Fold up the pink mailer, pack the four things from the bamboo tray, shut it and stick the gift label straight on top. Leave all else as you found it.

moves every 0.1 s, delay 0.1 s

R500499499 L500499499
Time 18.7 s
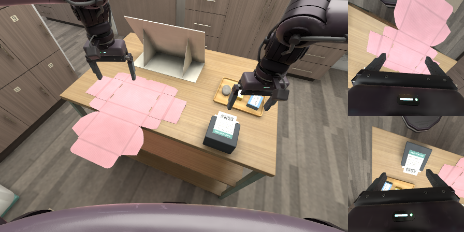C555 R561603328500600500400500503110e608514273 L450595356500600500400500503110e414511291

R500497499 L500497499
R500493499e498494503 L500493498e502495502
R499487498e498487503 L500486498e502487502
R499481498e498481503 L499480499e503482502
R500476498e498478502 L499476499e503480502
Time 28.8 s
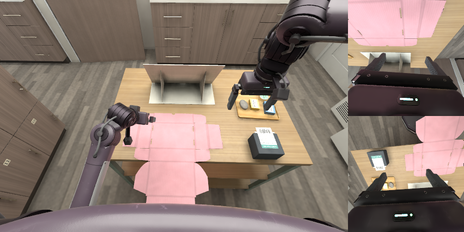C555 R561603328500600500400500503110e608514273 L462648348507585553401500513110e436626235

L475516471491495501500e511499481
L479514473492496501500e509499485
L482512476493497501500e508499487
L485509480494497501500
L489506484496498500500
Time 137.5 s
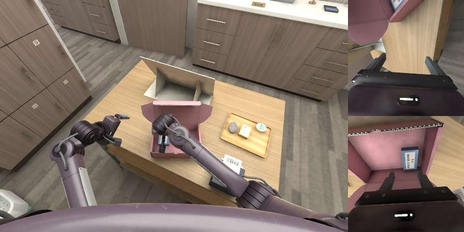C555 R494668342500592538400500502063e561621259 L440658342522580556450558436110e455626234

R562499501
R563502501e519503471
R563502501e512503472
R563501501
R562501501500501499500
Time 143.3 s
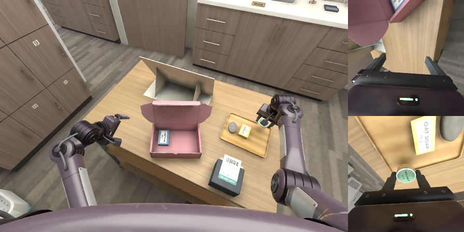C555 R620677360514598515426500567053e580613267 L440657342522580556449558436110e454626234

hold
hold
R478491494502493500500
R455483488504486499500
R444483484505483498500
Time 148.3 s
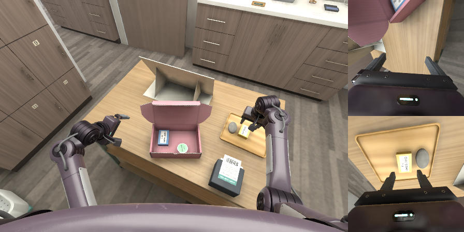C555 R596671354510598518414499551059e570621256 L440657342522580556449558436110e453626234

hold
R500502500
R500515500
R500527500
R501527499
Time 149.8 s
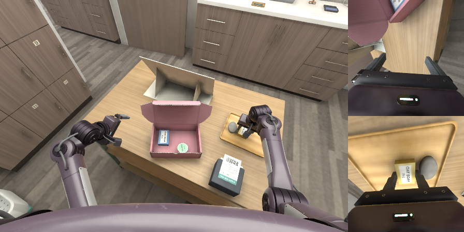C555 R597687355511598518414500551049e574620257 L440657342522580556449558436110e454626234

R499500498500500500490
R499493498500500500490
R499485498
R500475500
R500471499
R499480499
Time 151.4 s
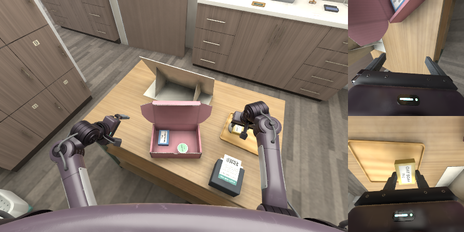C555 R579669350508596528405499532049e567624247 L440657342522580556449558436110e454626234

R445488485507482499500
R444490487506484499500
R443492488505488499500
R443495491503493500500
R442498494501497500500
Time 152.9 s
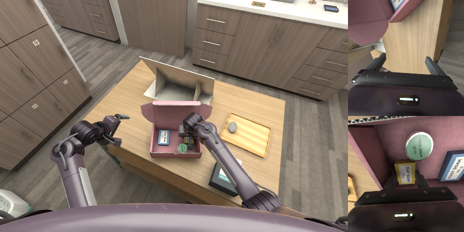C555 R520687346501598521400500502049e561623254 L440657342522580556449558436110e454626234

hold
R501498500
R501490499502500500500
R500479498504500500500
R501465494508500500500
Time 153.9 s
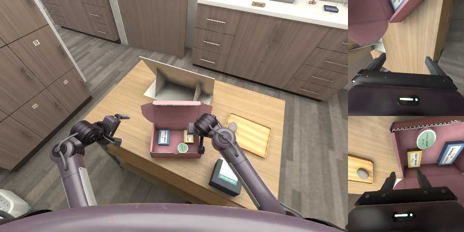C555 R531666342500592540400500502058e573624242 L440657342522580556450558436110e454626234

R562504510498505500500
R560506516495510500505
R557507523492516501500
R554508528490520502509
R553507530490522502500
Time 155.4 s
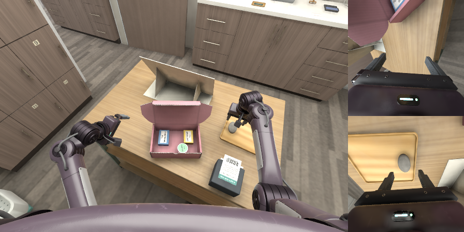C555 R581671360509598519410500543067e568620260 L440657342522580556449558436110e454626234

R502516500500500500495
R504531501500500500492
R504531501
R502523501
R501517500501500500497
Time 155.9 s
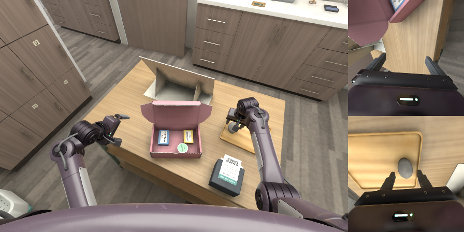C555 R582683360509598518410500543059e570619261 L440657342522580556449558436110e454626234

R502513500
R501507499
R500502499
hold
R499499499500500500460
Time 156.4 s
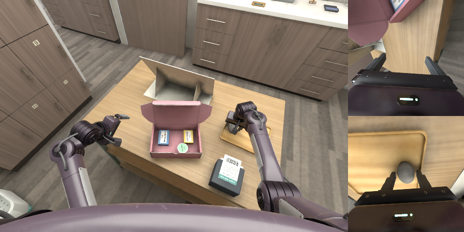C555 R583688361509598519410500543057e571619262 L440657342522580556449558436110e454626234

R499498499500500500460
R499499499500500500460
R500499499500500500490
R500498499500500500490
R500491499500500500490
R500483499
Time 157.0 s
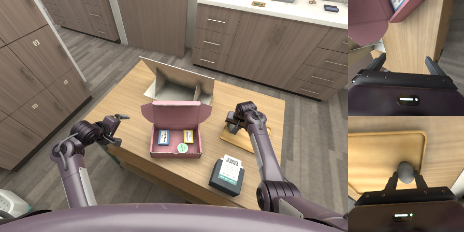C555 R583688361509598519410500543044e571619262 L440657342522580556449558436110e454626234

R500474499
R500469499
R499479499
hold
hold
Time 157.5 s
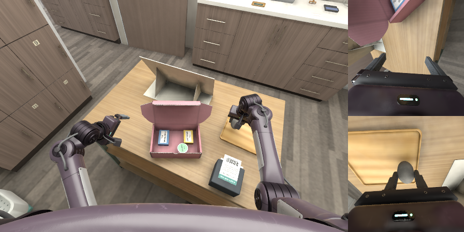C555 R583676361509598519410500543044e569620261 L440657342522580556449558436110e454626234

hold
hold
hold
R481487487504492499500
R462477476508484498500
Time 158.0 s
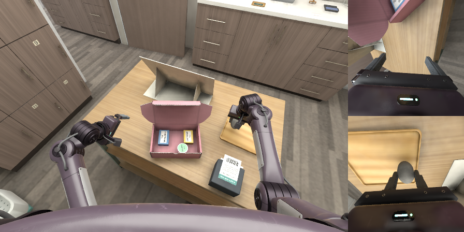C555 R582676360509598520409500542044e569620261 L440657342522580556449558436110e454626234

R453477468509481497500
R450481468509480498500
R446485471509481498500e505504465
R444488477507485498500e514500476
R442493485504491499500e515497494
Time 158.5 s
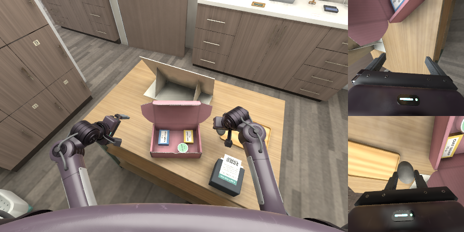C555 R555665345503592538400500508044e567625239 L440657342522580556450558436110e454626235

R439497492502496501500e512497511
R437499495501498501500
R437500496
R438500497
R441505498498500500500
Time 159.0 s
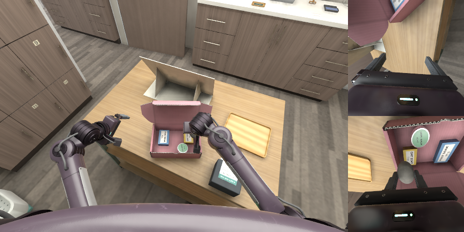C555 R521664342501591541400500502044e573623245 L440657342522580556449558436110e454626234

R456522504493500500500
R473539511489499501500
R488544509489499501500
R497540504491500501500
R502531501494500501500
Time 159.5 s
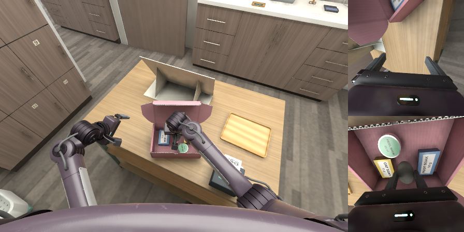C555 R504681345501597526400501502044e558622258 L440658342522580556450558436110e454626234

R502521499496500501510
R502511498498500500509
hold
hold
hold
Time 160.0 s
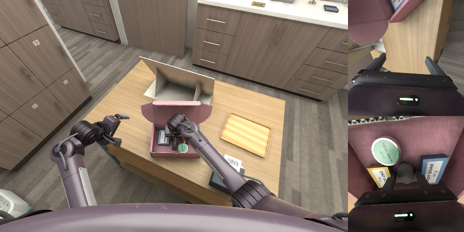C555 R504689346501598521400500502054e554621260 L440657342522580556450558436110e454626234

hold
R500498499
R500490499501500500500
R500481499503500500500
R501470496506500500500
R503461493509500501504
R510455489512503501500
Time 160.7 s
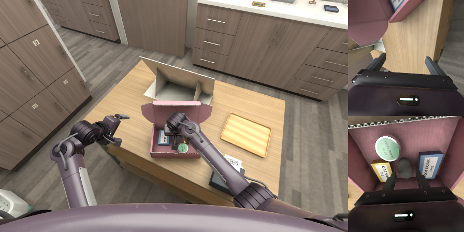C555 R504681345501597526400500502053e557622258 L440657342522580556450558436110e454626234

R519455485513506502515
R533463485511509504500
R546472488508513506526
R553478490506515508500
R554479492506515508511
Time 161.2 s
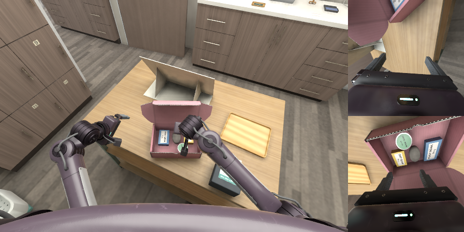C555 R517660339500589545401493515080e576623246 L440657342522580556450558436110e454626234

R552478497505516509500
R549476506505517512507
R539476523503518515500e444510492
R527479535501517516500
R513488525500510511500
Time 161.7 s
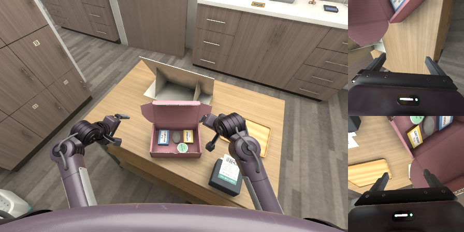C555 R544647342496585553415469543098e564626229 L440657342522580556449558436110e454626235

R504496508e491500512
R501498499500501500500e510500507
R502499498500501500506e509500506
R506492514500505506500e485498521
R512483536500511514500e464493544
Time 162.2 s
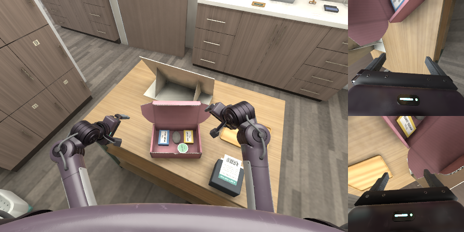C555 R547644348493584553423462551098e556626234 L440657342522580556449558436110e454626234

R507485533500510514500e473492542
R502494514e496496522
Re508499509
Re512500507
R501498498e513499508
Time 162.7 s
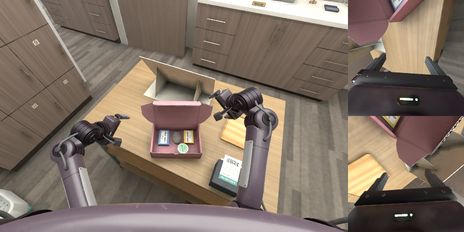C555 R551639359486583554436451559104e548624248 L440658342522580556449558436110e454626233

R503496508500503503506e507496516
R509487528500509511500e493489534
R510483536500511515500e487485540
R505489522500506510500e492489524
R501496504500502503500
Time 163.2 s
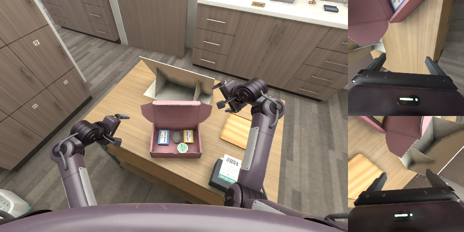C555 R554635369481581556450443565110e548620261 L440657342522580556449558436110e454626234

hold
hold
R501499499
R500501501 L501499501
R494508509 L506489514
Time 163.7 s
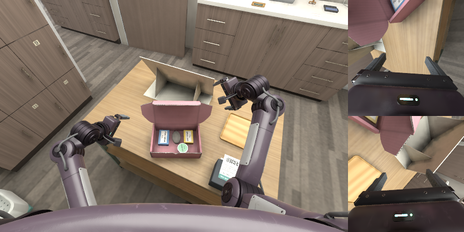C555 R554634370480580556453442566110e547619263 L440657342522580556450558436110e454626234

R485519517 L512476529
R480525519 L516469538
R477525515 L517468539
R482516508 L517468539
L516469538500499500500
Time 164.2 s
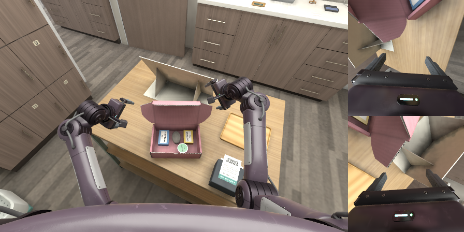C555 R546644378480580556453442566110e557620262 L446646357522580556449558436110e455624250

L519479539e479492533
L522493539e468493527
L526512530
L530527516
L522524505
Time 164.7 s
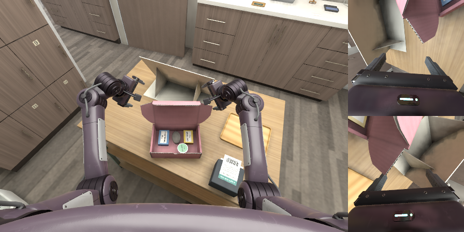C555 R544646378480580556452442566110e558620262 L458639378521581555450558435110e446620265

L509510499
R500499498
hold
hold
hold
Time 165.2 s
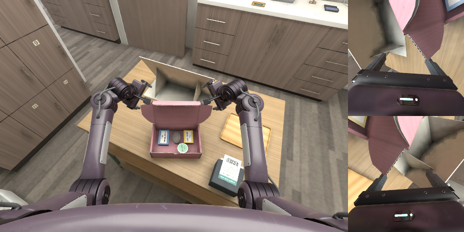C555 R544646378480580556452442566110e558620262 L464646380521580556450558436110e442621264

hold
R501499499
L500499498
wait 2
R493498492 L508498492
R486496485 L514496485
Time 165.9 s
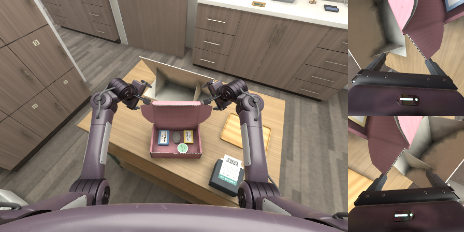C555 R544646378480580556452442566110e558620262 L464646380522580556450558436110e442621264

R487495483 L512495483
R492495484 L508495484
R492495484 L509494483
R488493483 L512493481
R483491483 L517491483
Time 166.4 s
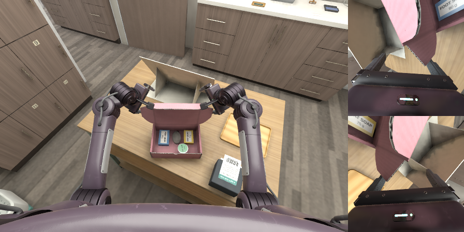C555 R540644370481580556451443566110e556623255 L468644371520581556449557436110e443623257

R483491486 L517491486
R485494490 L514493490
R486497493 L513496493
R487498496 L513499496
R487499498500501500492 L513500498500500500492
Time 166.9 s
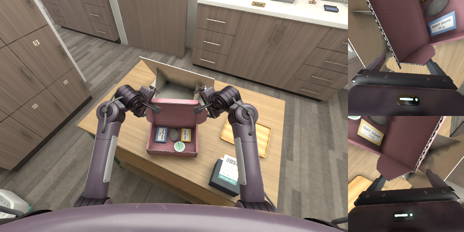C555 R532641364480580556452442566110e554624250 L475641365521580556450558436110e445624253

R487502499 L512501498
R489505498500500501478 L510504497500500499478
R492508495 L508508495
R495510492500500500477 L505511492500500499482e489500498
R498513489 L502514488e486501493
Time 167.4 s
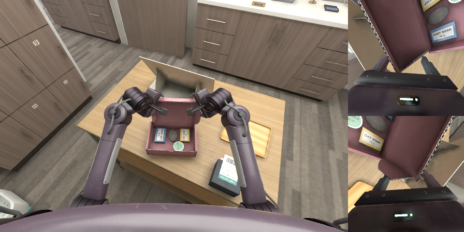C555 R527643363480580556452442566088e557624249 L481643364522580556450558436088e442624253

R500517485500500500491 L499521483499500501490e486502488
R500515482501500500500e518503482 L498521480500500502494
R500511479503500500493 L497518479501501502490
R501512477503500500500 L497520478501501502490
R501514477503500500492 L496522478501500502490
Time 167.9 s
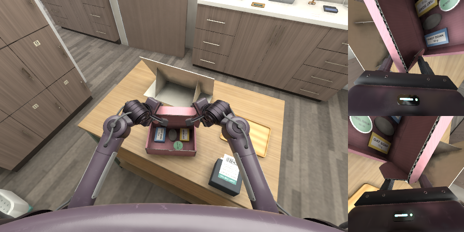C555 R526648357481578560453439564060e566625243 L481646357523576561451563439067e432625246

R501516478504499500500 L496524480502500503500
R501512479506499500495 L497519481504501502490
R501512478507500500500 L497519479505501501500
R501518477507500500495e529489481 L497522476505500502490e471488488
R503524478506500498500e524490484 L495532475504500503490e475489489
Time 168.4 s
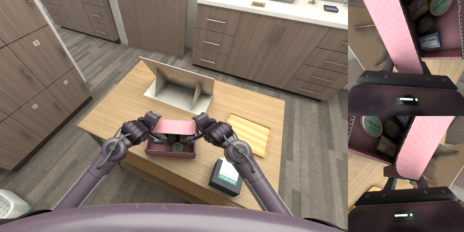C555 R527653345480571568453432557049e580622229 L481651347524569568452569446053e416621235

R503533479505499498494e518492484 L494539477504501504490
R504540480504499497500 L494546478503501505490
R500501503499500500492 L500501503500500500490
R500502504497499500500 L499502503500500500490
R500504503 L499504502500500501490
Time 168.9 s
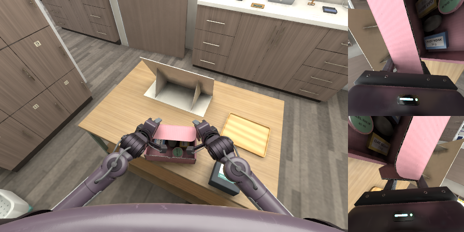C555 R527652342479563575456426551042e587620226 L481650343525561575456576452053e410618234

L498505498499500502490
L499505499499501502490
hold
L498506499500500502490
hold
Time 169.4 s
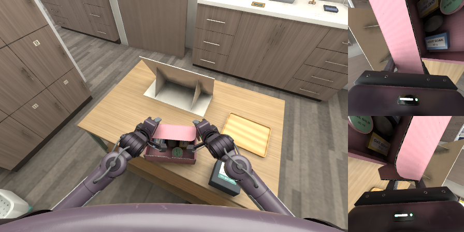C555 R526652342478562575456425549040e587619224 L481650343526562575456576452050e410618232

L499506499
R499500499500500499536 L499506499500501502527
R499499499 L499504499
R499497499497501498500 L501504503496503503500
R498494501490504497500 L504504510489508507500e521509517
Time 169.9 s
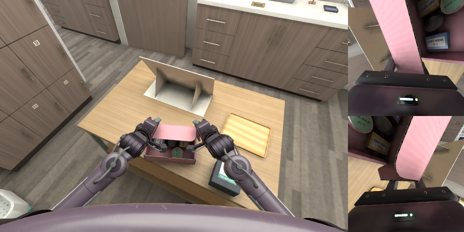C555 R527652342479563575456426550039e587619224 L481650343525562574456576452048e409618232

R497492505486505496539 L503503516486510509524e542516521
R498493511488503497500 L496499519488506506500e546515520
R501495515491501499519 L490497519491502503500e539510519
R502496515493500501500 L489496517493500502500
R501496513494500501500 L491496513494500501500
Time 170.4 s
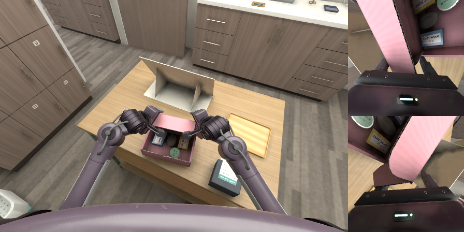C555 R526649347486577562456439566080e575624232 L480650351525578557444560443078e427624240

L495498507
R500498501
hold
hold
hold
